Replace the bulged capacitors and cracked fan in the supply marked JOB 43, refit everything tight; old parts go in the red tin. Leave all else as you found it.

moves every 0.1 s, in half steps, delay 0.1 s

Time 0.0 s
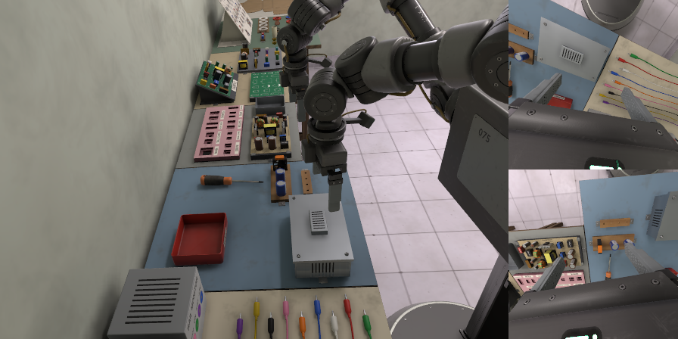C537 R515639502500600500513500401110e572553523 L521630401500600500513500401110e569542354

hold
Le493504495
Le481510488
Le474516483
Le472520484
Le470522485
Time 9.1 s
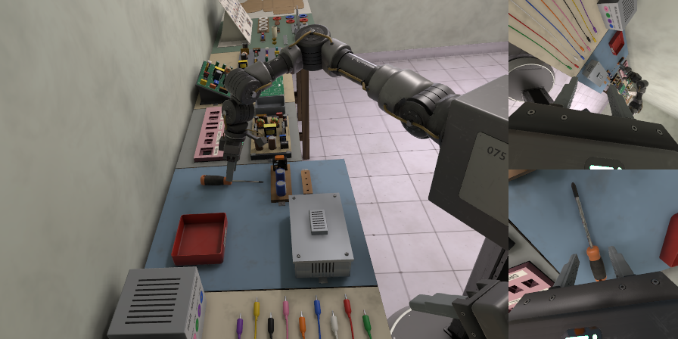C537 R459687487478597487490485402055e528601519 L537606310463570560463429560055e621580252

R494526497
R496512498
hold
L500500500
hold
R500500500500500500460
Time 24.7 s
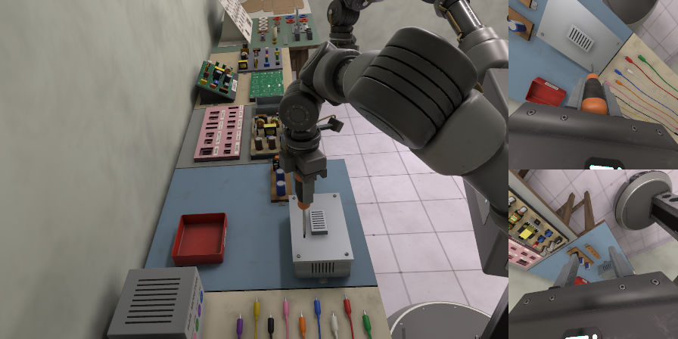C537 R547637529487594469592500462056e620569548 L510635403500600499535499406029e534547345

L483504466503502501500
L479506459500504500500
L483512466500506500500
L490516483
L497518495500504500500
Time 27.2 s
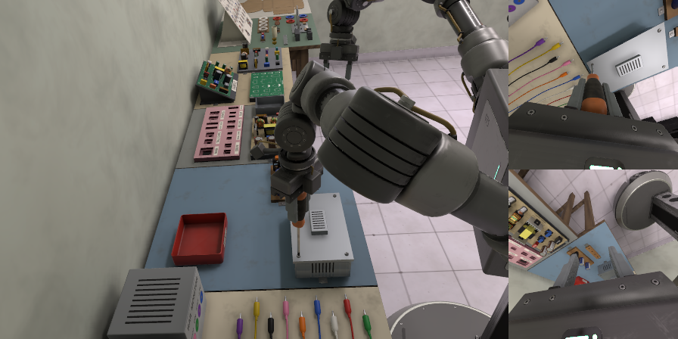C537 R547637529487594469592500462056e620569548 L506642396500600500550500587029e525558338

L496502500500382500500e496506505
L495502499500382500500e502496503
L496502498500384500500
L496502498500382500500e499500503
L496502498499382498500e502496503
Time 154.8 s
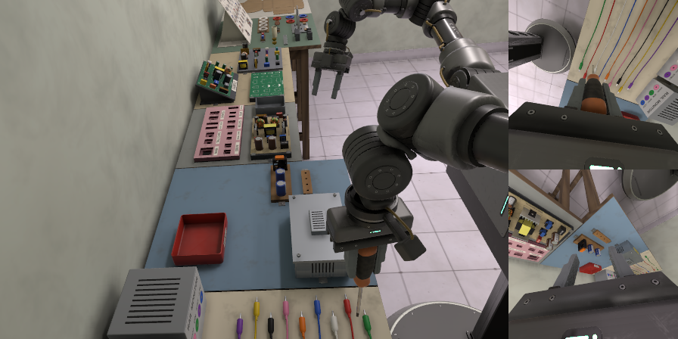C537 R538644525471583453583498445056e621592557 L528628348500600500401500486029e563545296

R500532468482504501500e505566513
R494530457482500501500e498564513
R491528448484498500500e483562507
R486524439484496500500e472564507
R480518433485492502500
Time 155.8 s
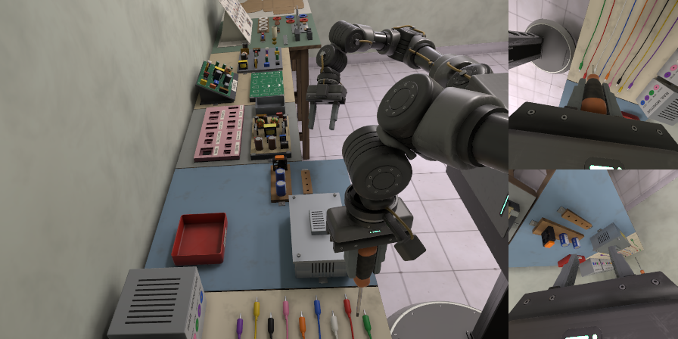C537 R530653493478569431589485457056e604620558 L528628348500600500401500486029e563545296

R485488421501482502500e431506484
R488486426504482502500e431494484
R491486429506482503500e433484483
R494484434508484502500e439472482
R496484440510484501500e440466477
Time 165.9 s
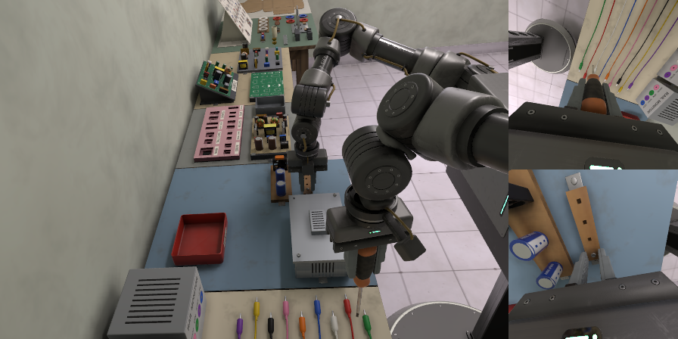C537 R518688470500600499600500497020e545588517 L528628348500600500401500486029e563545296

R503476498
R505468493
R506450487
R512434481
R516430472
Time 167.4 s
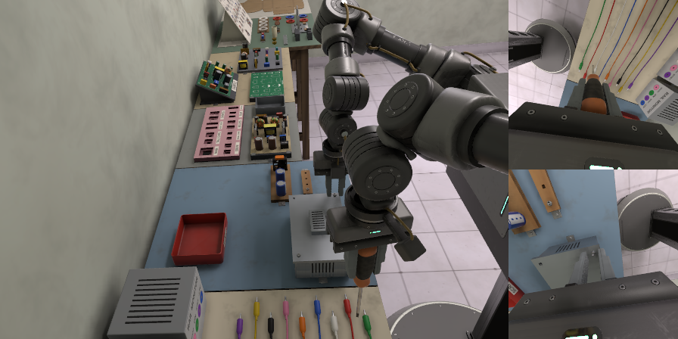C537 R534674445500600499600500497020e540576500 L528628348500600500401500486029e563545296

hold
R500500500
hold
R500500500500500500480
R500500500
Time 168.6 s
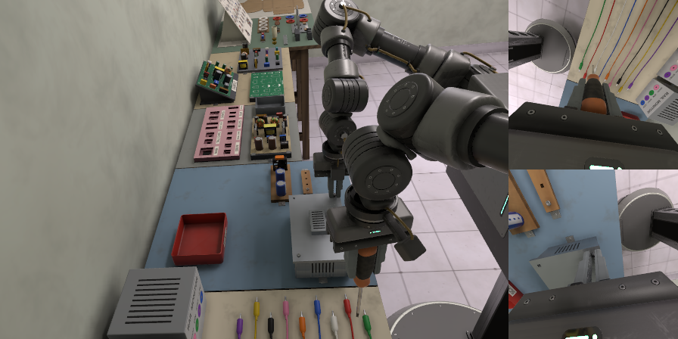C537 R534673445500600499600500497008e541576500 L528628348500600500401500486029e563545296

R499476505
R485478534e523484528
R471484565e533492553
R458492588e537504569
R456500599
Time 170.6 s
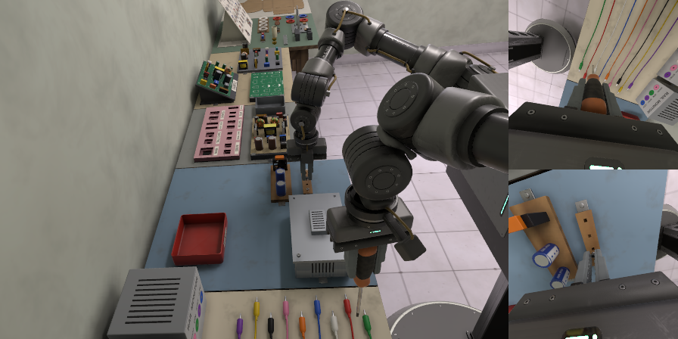C537 R518685477500600499600500497008e549588522 L528628348500600500401500486029e563545296

R500524500
R500514500
hold
hold
R502502499502500499512
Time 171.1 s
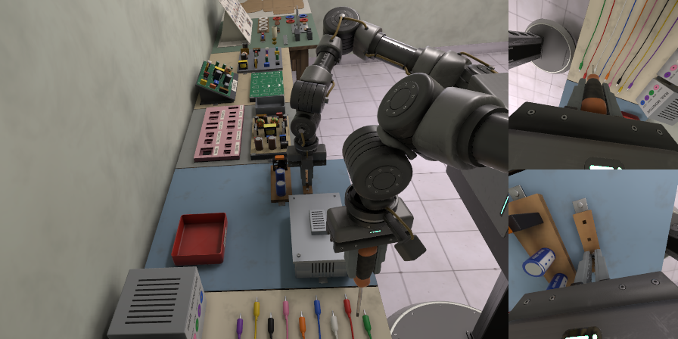C537 R518689477500600500600500497008e548590522 L528627347500600500401500486029e563545296

hold
hold
hold
hold
hold
R500494500
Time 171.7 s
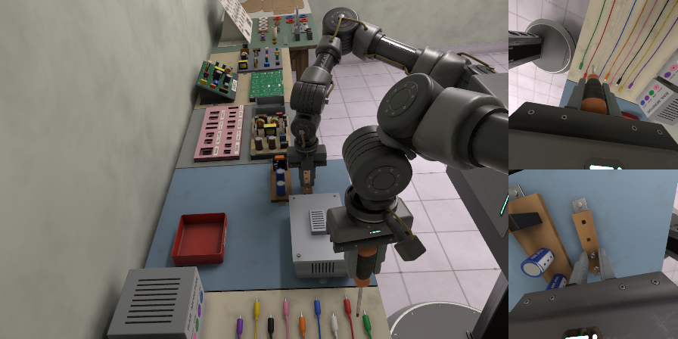C537 R519690477500600500600500497020e548590521 L528628348500600500401500486029e563545296

R500490500
R500486500
R500482500
R500474496
R498462489
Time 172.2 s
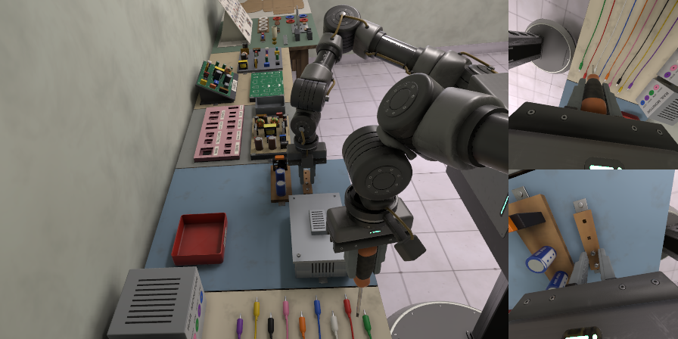C537 R518686477500600500600500497020e549588521 L528628348500600500401500486029e563545296

R497442483e507458489
R496426477e509450483
R495422464e505446472
R493434451
R488458426
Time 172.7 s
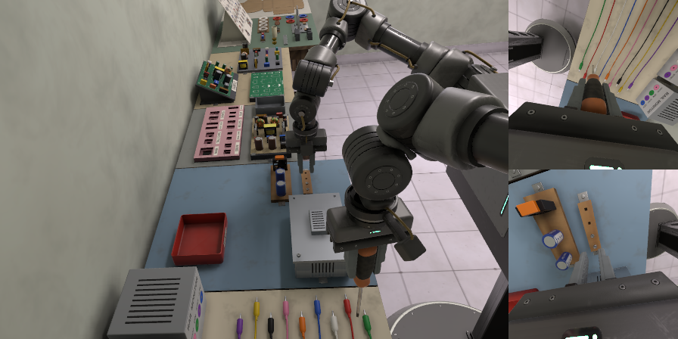C537 R518670470500600500600500497020e550576516 L528628348500600500401500486029e563545296

R484482403
R482496388
R479500383e455496401
R481500382e460496398
R481500382e465500395
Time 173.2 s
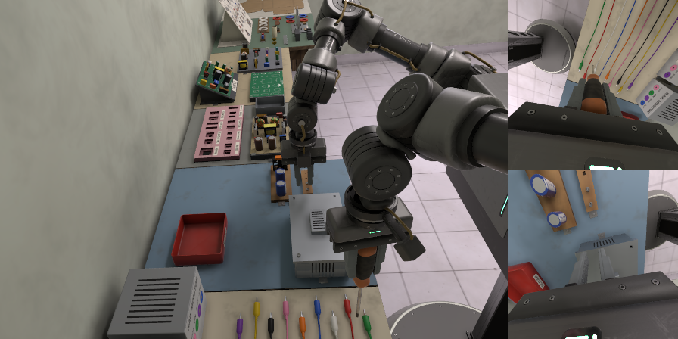C537 R513666444500600501600500497020e539574492 L528628347500600500401500486029e563545296

R481500382e473502396
R482500384
R481498382
R480500385
R482508393
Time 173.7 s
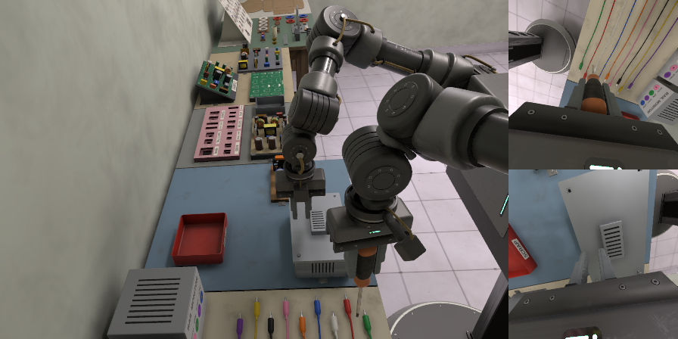C537 R508666413501600501600499497020e533576463 L528628347500600500401500486029e563545296

R484516403
R490526434
R494532469
R498530492e495516491
R498522501e497508499
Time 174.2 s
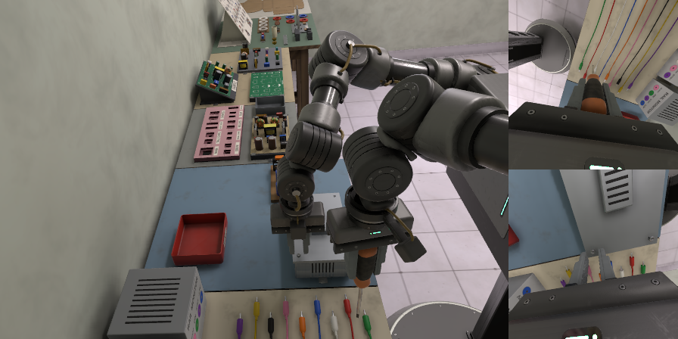C537 R506672395501600501600499497020e532582447 L528628347500600500401500486029e563545296

R501512502498498501500
hold
hold
hold
R500500500500500500480
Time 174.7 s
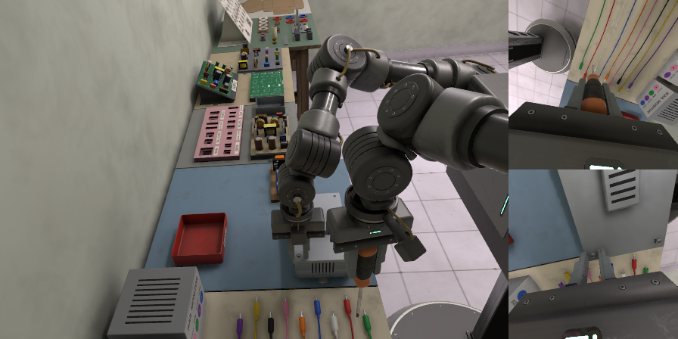C537 R506674395500600500600500498020e532583448 L528628347500600500401500486029e563545296

hold
R500500500
hold
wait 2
R500494500
R500486500
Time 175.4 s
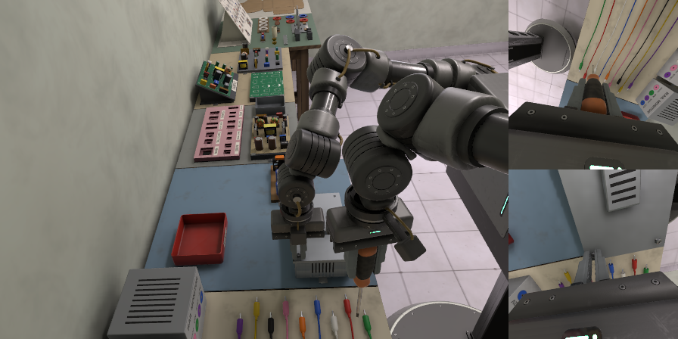C537 R505674395500600500600500498008e532583447 L528628347500600500401500486029e563545296

R500478500
R502474503
R504468523
R508468546
R513480578
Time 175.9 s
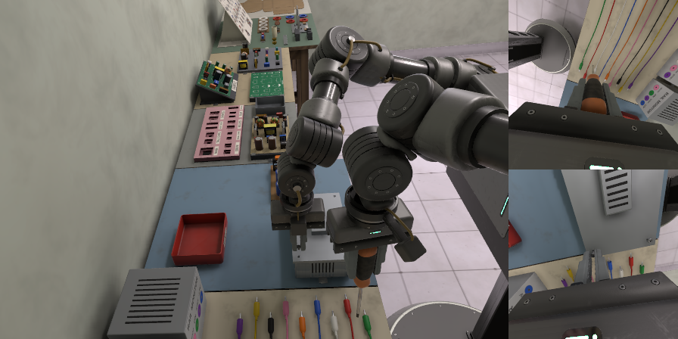C537 R506667400500600500600500497008e533578453 L528628347500600500401500486029e563545296

R517492601
R517500615e507484609
R517500615
R517500610
R519500614
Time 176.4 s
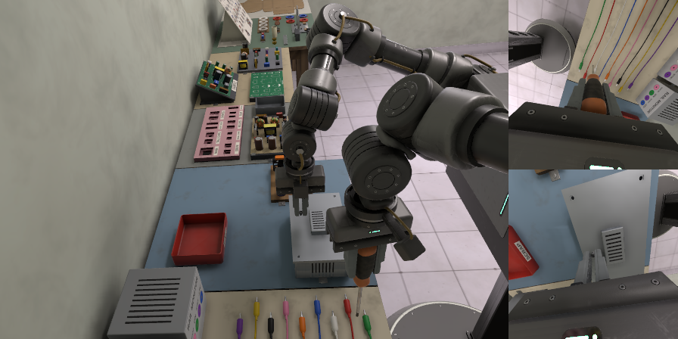C537 R510666428500600500600500498008e535575480 L528628347500600500401500486029e563545296

R519500614
R519500614e535496597
R518500612e541494592
R517498610e545500590
R517500610e548504588
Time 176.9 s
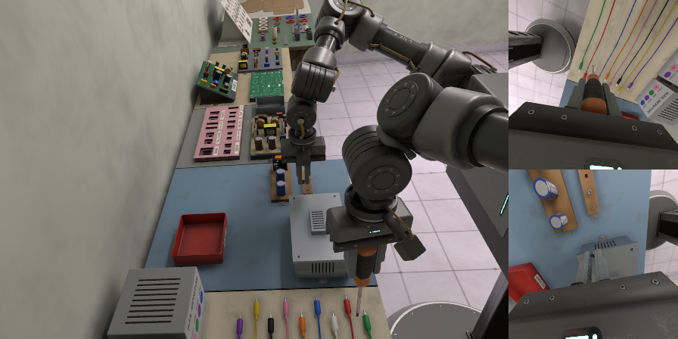C537 R515666457500600500600500498008e545574507 L528628348500600500401500486029e563545296

R516504608e550508582
R516518592e541516567
R512534576e529526555
R508550553e515532538
R507562540
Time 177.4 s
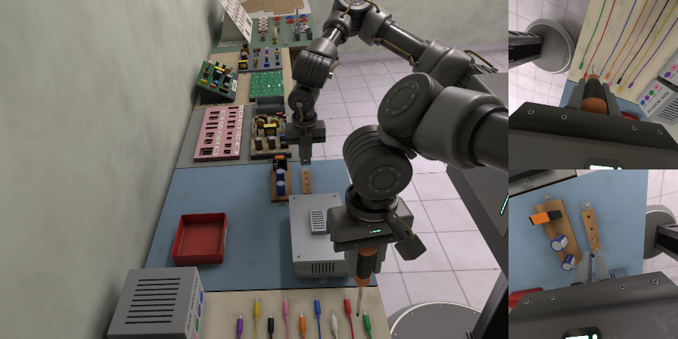C537 R518673480500600500600500498008e554580524 L528627348500600500401500486029e563545296

R504554528
R504538519
R503518510
R502506503
hold
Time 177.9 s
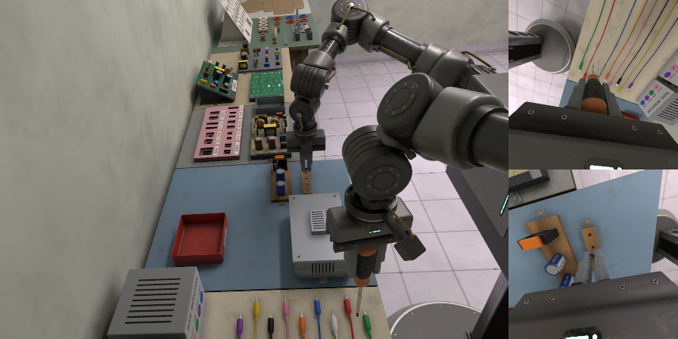C537 R519681484500600500600500498008e554585527 L528627348500600500401500486029e563545296

hold
R499510498
R499520498
R500528500e493526504
R500528500e493536508
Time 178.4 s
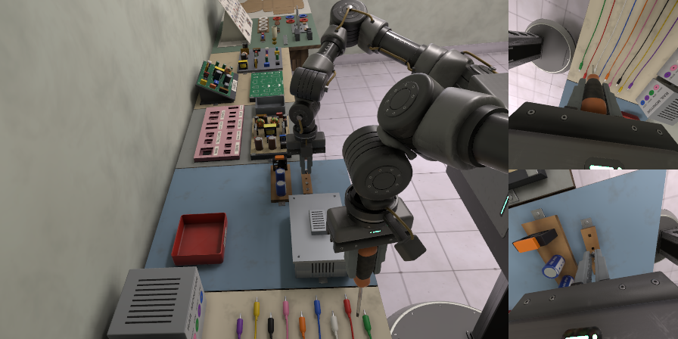C537 R519684484500600500600500498008e553587526 L528628348500600500401500486029e563545296

R502528499500502500500
R502524499
R502514499
hold
hold
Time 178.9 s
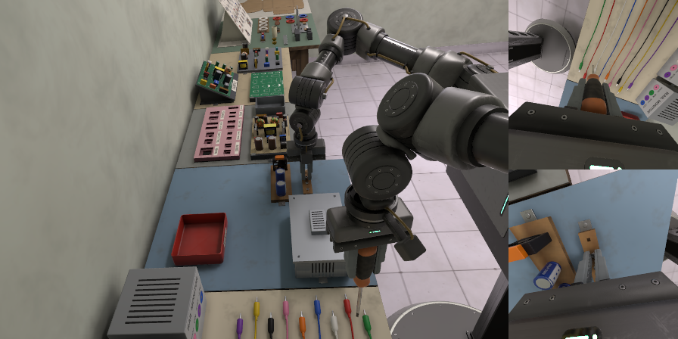C537 R519689484500600500600500497008e552593527 L528628347500600500401500486029e563545296

hold
R500502500500500500512
hold
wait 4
R500494500
R500490500
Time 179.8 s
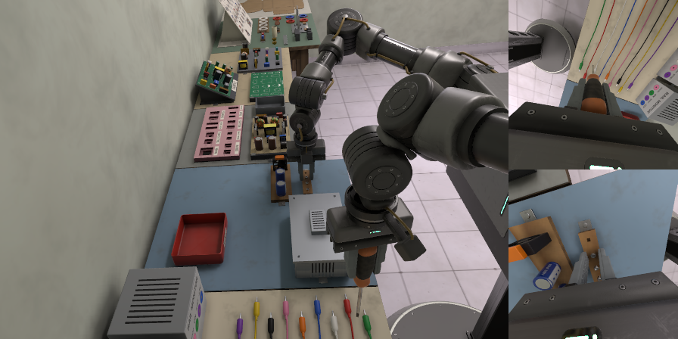C537 R519690484500600500600500497020e552593527 L528628348500600500401500486029e563545296

R500486500
R499482498
R500474496
R501464490
R504446484
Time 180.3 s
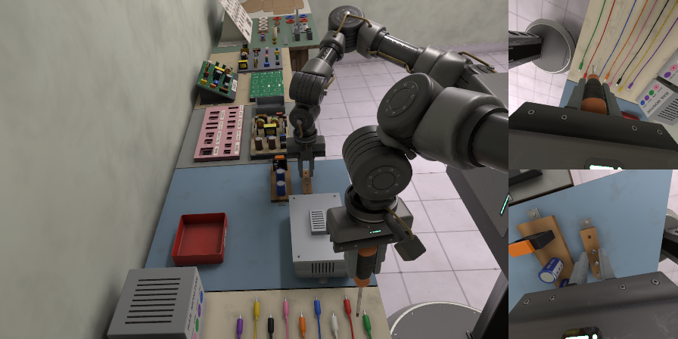C537 R519685483500600500600500497020e553589527 L528628348500600500401500486029e563545296

R505428476
R505424469
R506432458e500450472
R510456432e481462455
R514478409e465474439
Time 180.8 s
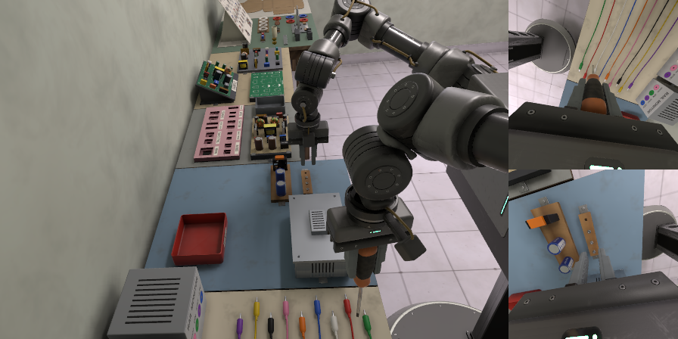C537 R520667475500600500600500497020e553578521 L528628348500600500401500486029e563545296

R516494392e454482427
R517498389e453486418
R518500386e455490413
R519500388e459494408
R518500386e461494405
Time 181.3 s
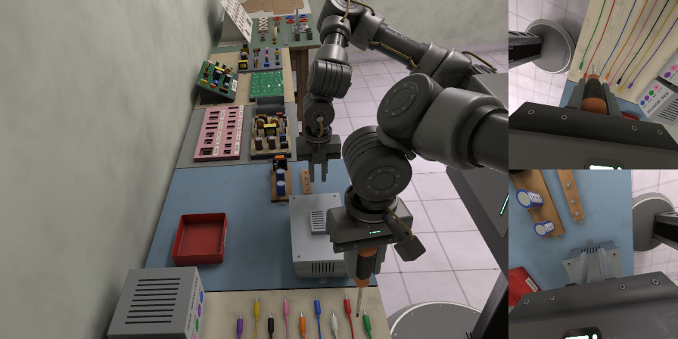C537 R525666447500600500600500497020e541575499 L528628347500600500401500486029e563545296

R517500389e467496402
R516500387e474498398
R518500386e480500396
R519500388e486500395
R517500389
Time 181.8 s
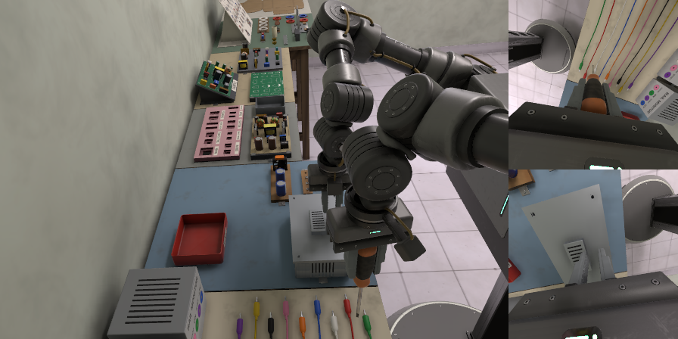C537 R529666417500600500600500497020e535574471 L528628347500600500401500486029e563545296

R516508399
R514518411
R508528442
R505532472
R500528493
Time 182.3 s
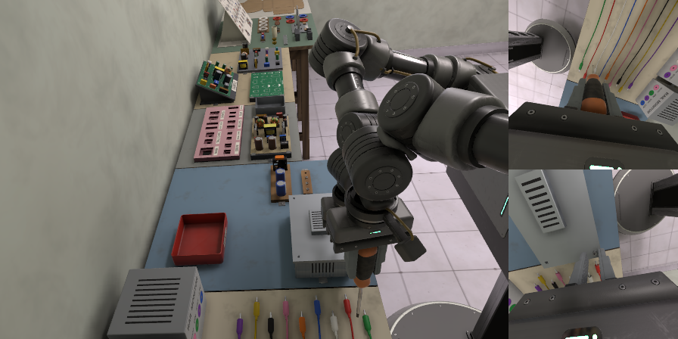C537 R533670395500600501600500497020e533579452 L528628347500600500401500486029e563545296

R500520500
R500512500
hold
hold
hold
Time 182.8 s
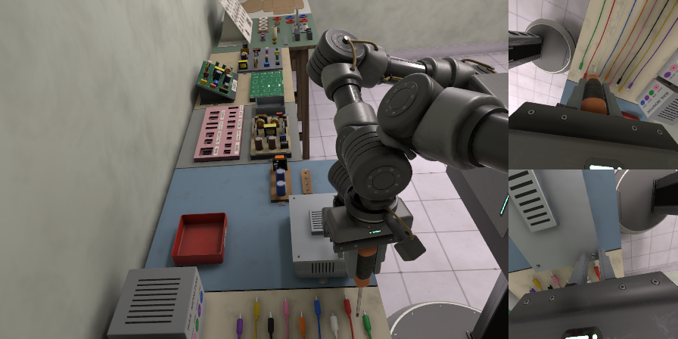C537 R533674394500600500600500497020e532581451 L528628347500600500401500486029e563545296

R501498502500500500480
hold
hold
hold
hold
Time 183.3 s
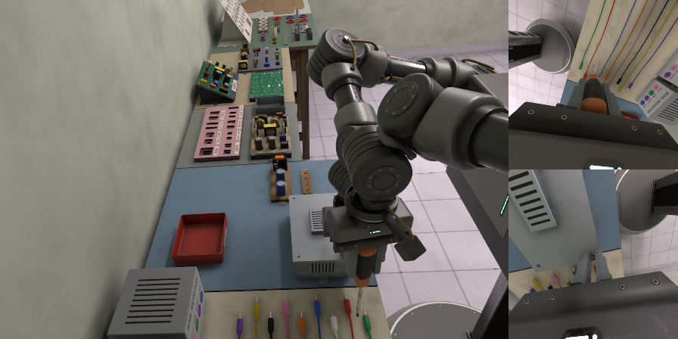C537 R533674395500600500600500497008e532581452 L528628347500600500401500486029e563545296

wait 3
R500494500
R500488500
R500480500
R500474504
R498468524e509472527
